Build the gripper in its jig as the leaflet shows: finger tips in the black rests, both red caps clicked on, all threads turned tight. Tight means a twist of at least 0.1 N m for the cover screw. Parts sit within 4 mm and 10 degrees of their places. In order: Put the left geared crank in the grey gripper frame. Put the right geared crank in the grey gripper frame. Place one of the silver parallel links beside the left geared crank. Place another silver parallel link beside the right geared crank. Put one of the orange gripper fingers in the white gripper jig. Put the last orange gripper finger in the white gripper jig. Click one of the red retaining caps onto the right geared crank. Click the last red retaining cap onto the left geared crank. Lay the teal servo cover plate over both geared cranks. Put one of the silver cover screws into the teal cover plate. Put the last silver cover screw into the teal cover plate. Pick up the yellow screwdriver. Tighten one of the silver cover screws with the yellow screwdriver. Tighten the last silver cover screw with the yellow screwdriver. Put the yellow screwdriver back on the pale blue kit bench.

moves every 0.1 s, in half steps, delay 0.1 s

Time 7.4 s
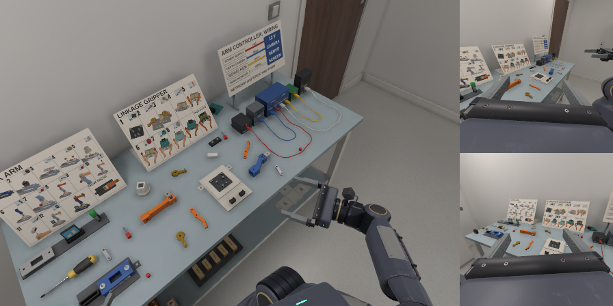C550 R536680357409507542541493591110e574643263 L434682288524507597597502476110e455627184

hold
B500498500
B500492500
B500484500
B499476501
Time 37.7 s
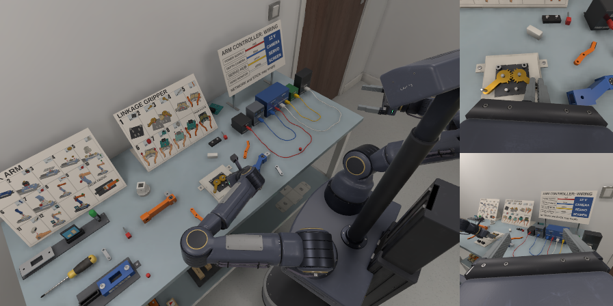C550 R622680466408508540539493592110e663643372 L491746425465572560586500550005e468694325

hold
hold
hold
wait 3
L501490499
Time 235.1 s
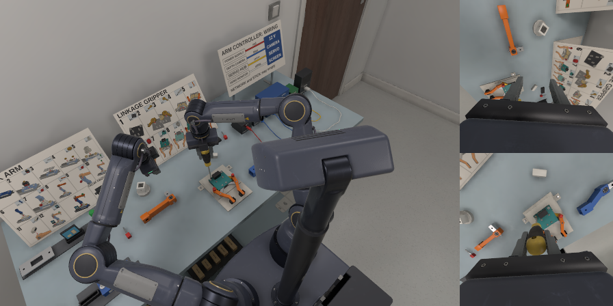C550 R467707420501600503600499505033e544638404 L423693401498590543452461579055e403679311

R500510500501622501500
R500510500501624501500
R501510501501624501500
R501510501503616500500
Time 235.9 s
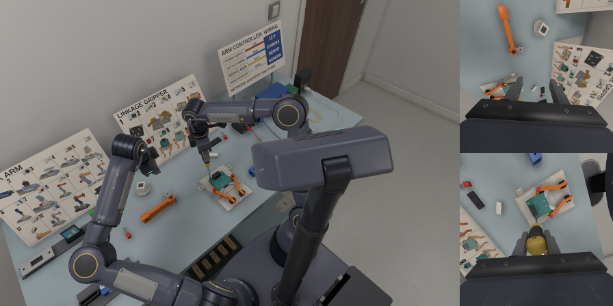C550 R467707420503600501530500405033e540635398 L423693401498590543452461579055e403679311

R501508501500498500500
R501500501500494500500
R503492500501482501500
R503490500501444501500
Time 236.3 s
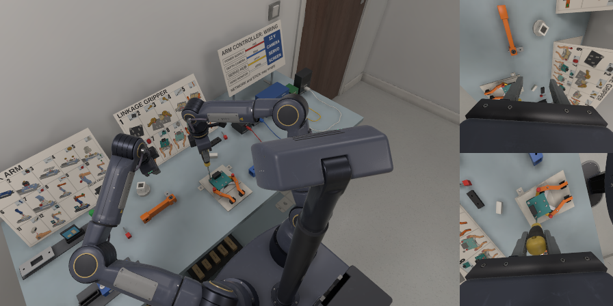C550 R467707420503600500533499405033e539635398 L423693401498590543452461579055e403679311

R503492497500404500500
R503498497500386500500
R501498499500380500500
R501498499501378501500
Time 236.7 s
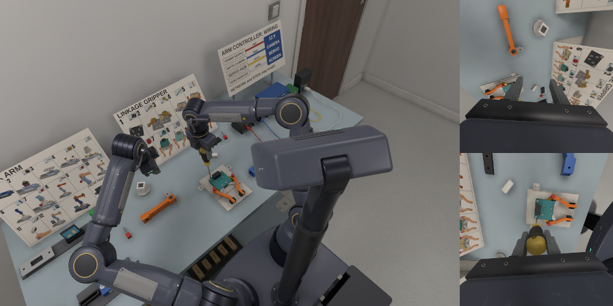C550 R467706420502600502585499447033e541636400 L423693401498590543452461579055e403679311

R501498499499380501500
R503500497499382501500
R503500500500382500500
R501500499501378501500
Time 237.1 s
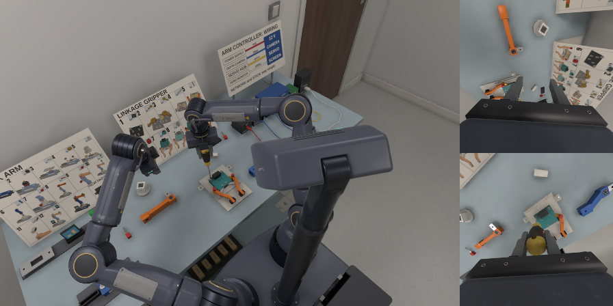C550 R467706420500600503595500530033e544638404 L423693401498590543452461579055e403679311

R501498499500378500500
R501498499499378501500
R501498499499382501500
R503500500500378500500
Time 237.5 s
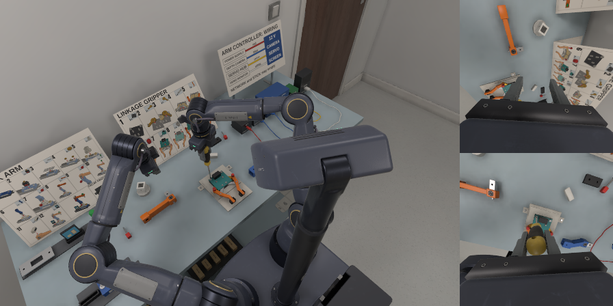C550 R467706420497600501539500592033e546641408 L423693401498590543452461579055e403679311

R501500499500378500500
R501500499500380500500
R501500499499380501500
R501498499499380501500
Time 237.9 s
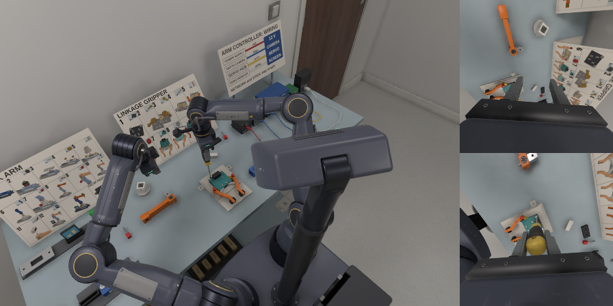C550 R467706421498600499454500589033e547646413 L423693401498590543452461579055e403679311

R501498499500380500500
R501498499500378500500
R501500499500382500500
R501500499500382500500e489536524
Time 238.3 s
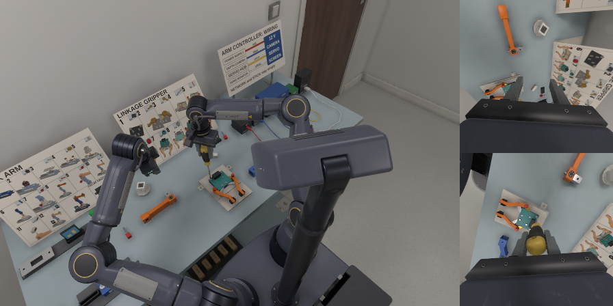C550 R467706421499600497402500522033e546652418 L423693401498590543452461579055e403679311

R500500497500388500500
R500498497500428500500
hold
hold
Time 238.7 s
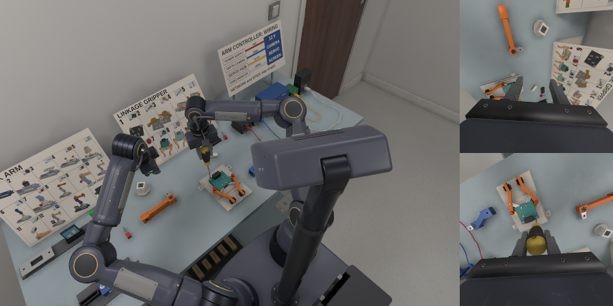C550 R467707421501600497409500460033e545657422 L423693401498590543452461579055e403679311

R501498499500500500500
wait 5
R503502497500498503500
R504504499
R504506499
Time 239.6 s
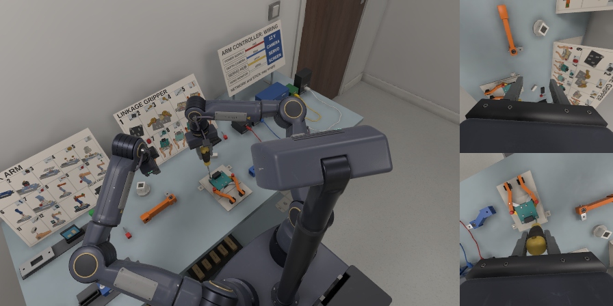C550 R467707420501600497409500459033e545657422 L423693401498590543452461579055e403679311

R501508499500508500500
R500506497500548500500
R500504497500594500500
R501504499500616500500
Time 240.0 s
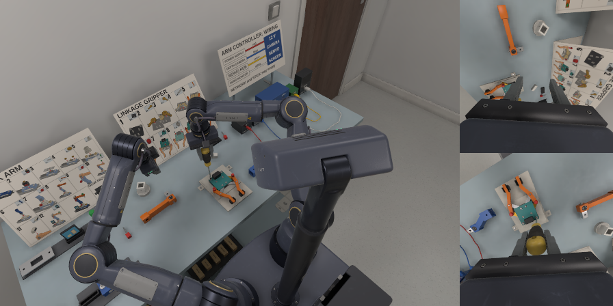C550 R468708420500600497404500471033e546657422 L423693401498590543452461579055e403679311

R501502499499622501500
R501502499500624500500
R500502497500622500500
R501502499500622500500
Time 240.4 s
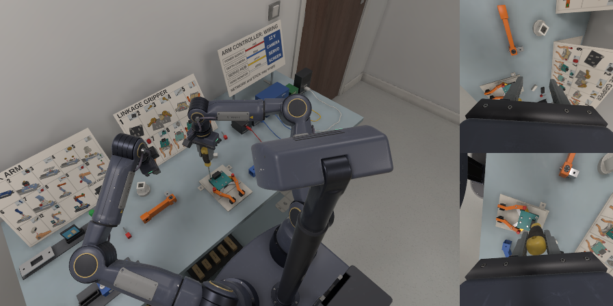C550 R468708421498600498415500553033e547651417 L423693401498590543452461579055e403679311

R501502499500624500500
R501502499500622500500
R501502499500624500500
R501502499500622500500
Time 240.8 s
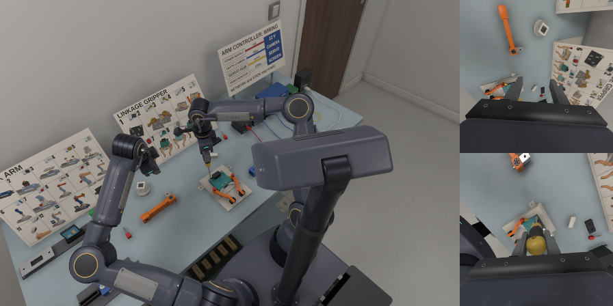C550 R468708420497600500487500599033e548645412 L423693401498590543452461579055e403679311

R501502499501622499500
R501502499501622499500
R501504499500622500500
R501504499500622500500
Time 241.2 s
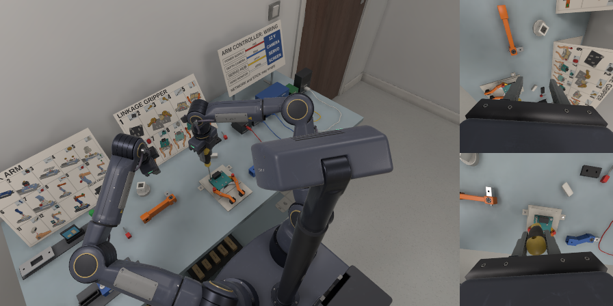C550 R467708420498600502568500573033e546640407 L423693401498590543452461579055e403679311

R501504499499622499500e485492487
R501504499499622499500
R501504499499624499500
R501504499500624500500
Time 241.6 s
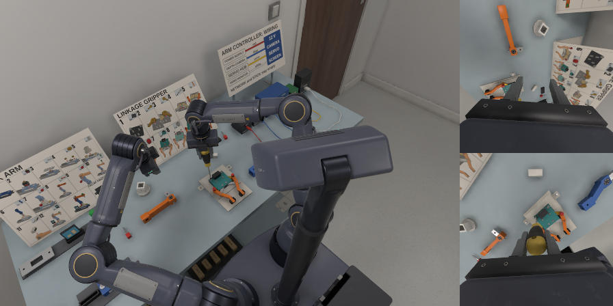C550 R467708421500600503600500495033e544637403 L423693401498590543452461579055e403679311

R501504499500624500500
R501504499499622499500
R501504499499616499500
R502504496500574500500
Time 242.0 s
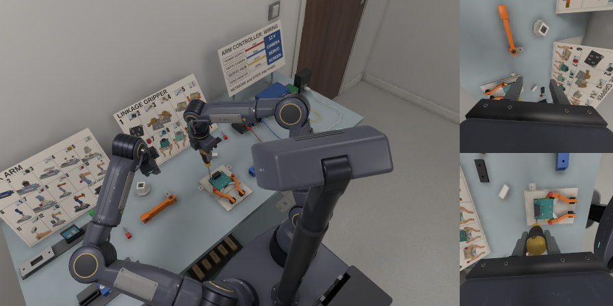C550 R467708421502600501560500420033e541635399 L423693401498590543452461579055e403679311

R502504496500528500500
hold
hold
R501496499499494501500
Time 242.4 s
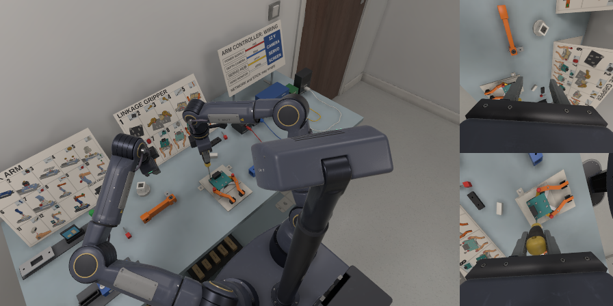C550 R467708421503600501530500405033e540635398 L423693401498590543452461579055e403679311

R501492499499482501500
R503490497499442501500
R503494497501404501500
R501496499501384501500
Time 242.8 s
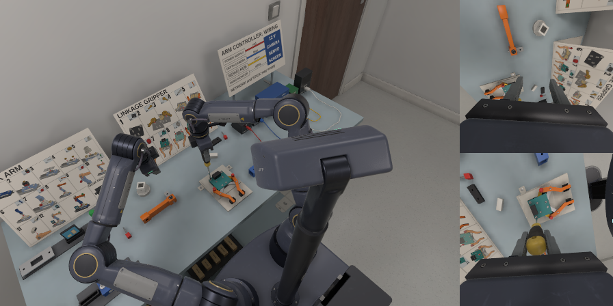C550 R467707420503600501547499412033e540635398 L423693401498590543452461579055e403679311

R501498499501380501500
R501498499501378501500
R501498499501382501500
R501498499500380500500
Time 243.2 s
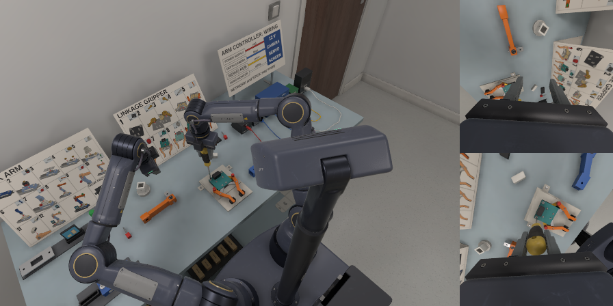C550 R467707420500600503597500477033e543636402 L423693401498590543452461579055e403679311

R501500499500380500500
R501500499501382501500
R503498500501380501500
R501498499500382500500
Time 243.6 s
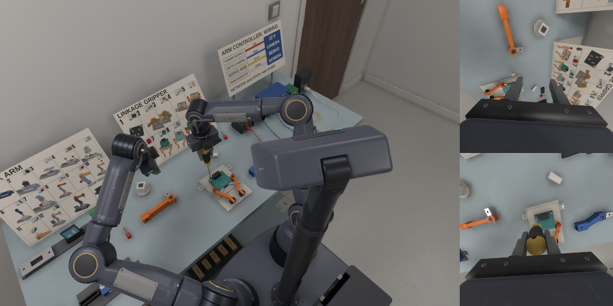C550 R467707420498600503580500560033e546639406 L423693401498590543452461579055e403679311

R501498499500380500500
R501498499501378501500e505528531
R501498499501380501500
R501498499500380500500
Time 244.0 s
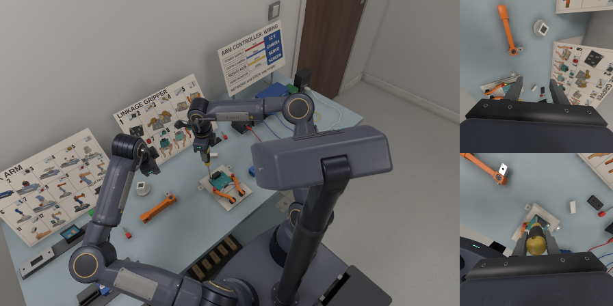C550 R467707421496600501506499600033e548643411 L423693401498590543452461579055e403679311

R501498499500380500500
R501500499500382500500
R501500499500378500500
R500498497500378500500
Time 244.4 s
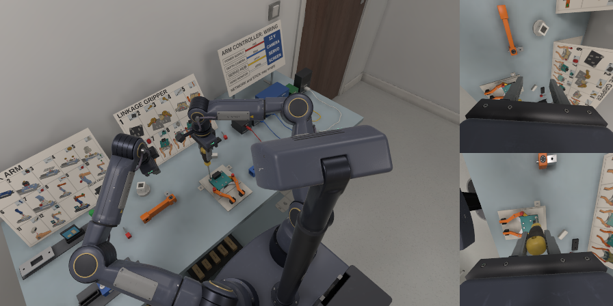C550 R467707421497600498428499570033e548649416 L423693401498590543452461579055e403679311

R501498499501378501500
R501498499501380501500
R503498497500386500500
R501498499500428500500
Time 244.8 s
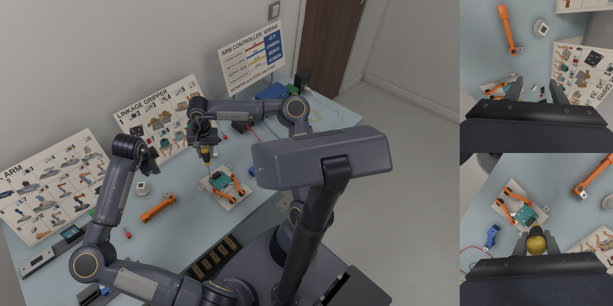C550 R467707421499600497401499490033e546655421 L423693401498590543452461579055e403679311

R501500499500472500500
hold
R503498497500500500500
R501498499
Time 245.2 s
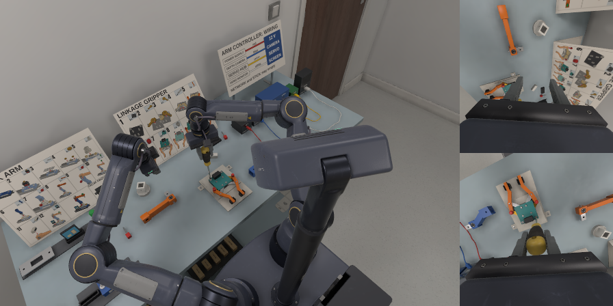C550 R467707421500600497409499459033e545657422 L423693401498590543452461579055e403679311

R501504499
R500510497501508499500
R500508497501548499500
R500504497500592500500
R501502499500616500500
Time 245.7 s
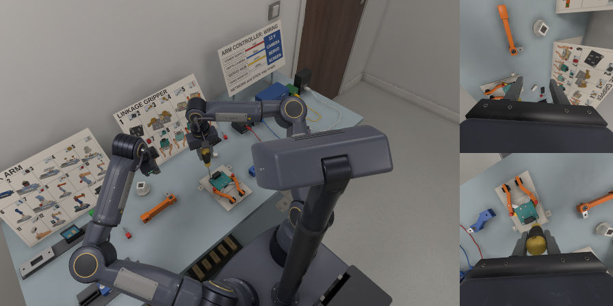C550 R467708420501600497404500471033e545657422 L423693401498590543452461579055e403679311

R501502499501622501500
R501502499501620501500
R501502499500624500500
R500502500500624500500
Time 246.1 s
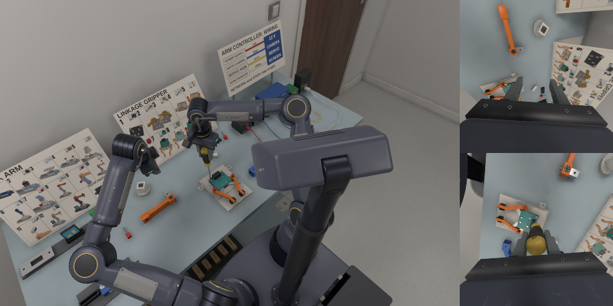C550 R467708420498600498415500553033e547651417 L423693401498590543452461579055e403679311

R501502499500624500500
R501502499503624500500
R501502499501624499500
R501502499500624500500
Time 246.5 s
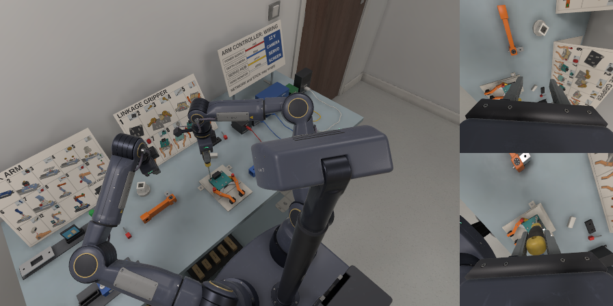C550 R467708420497600500487500599033e547645412 L423693401498590543452461579055e403679311

R501502499500624500500e493484481
R501502499501620499500
R501502499501620499500
R501502499500622500500
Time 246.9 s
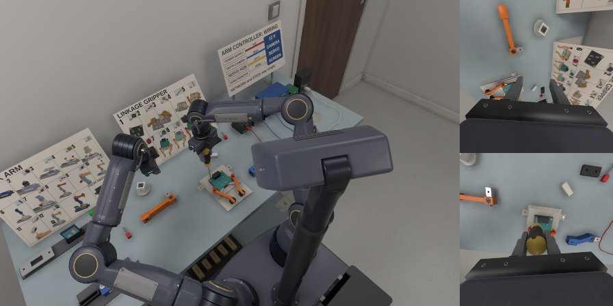C550 R467708420498600502569500573033e546641407 L423693401498590543452461579055e403679311

R503504497500622500500
R501504499500622500500
R501504499500622500500
R501504499499622499500
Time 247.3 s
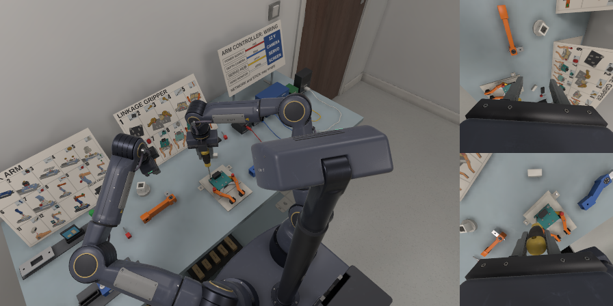C550 R467708420500600503600500494033e543637403 L423693401498590543452461579055e403679311

R501504499499620499500
R500504497500622500500
R502504496500614500500
R500504497500572500500
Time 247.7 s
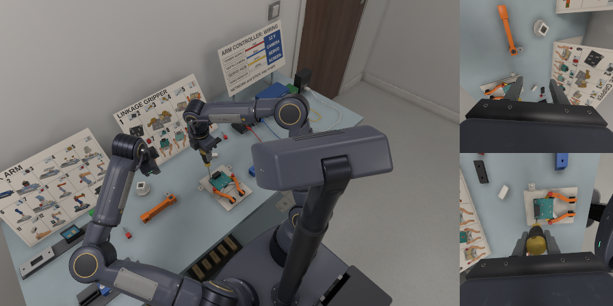C550 R467708421503600502558500419033e540635399 L423693401498590543452461579055e403679311

hold
hold
R503502497499500501500
hold
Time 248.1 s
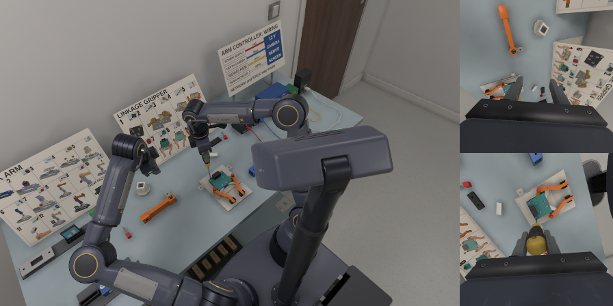C550 R467708421503600501530500405033e539635398 L423693401498590543452461579055e403679311

hold
R500496497500494500500
R500490497500480500500
R501488499500442500500
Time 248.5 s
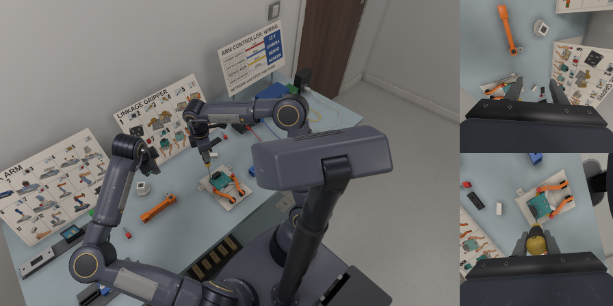C550 R467708421503600501531500405033e540635398 L423693401498590543452461579055e403679311

R503492497499404501500
R504498499499386501500
R501500499501380501500
R501498499501378501500
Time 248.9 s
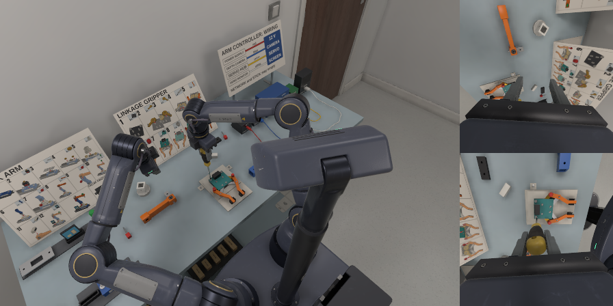C550 R467707420502600502578499438033e541636400 L423693401498590543452461579055e403679311

R501498499500378500500
R501498499500380500500
R501498499500380500500
R501498499500378500500
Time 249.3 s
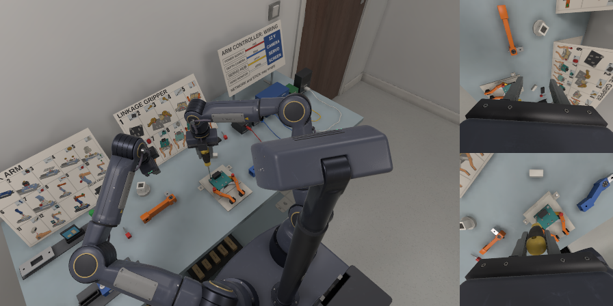C550 R467707420500600503598499520033e544638403 L423693401498590543452461579055e403679311

R501500499500380503500
R501498499500380503500
R501498499500380500500
R501498499500378500500e503530533
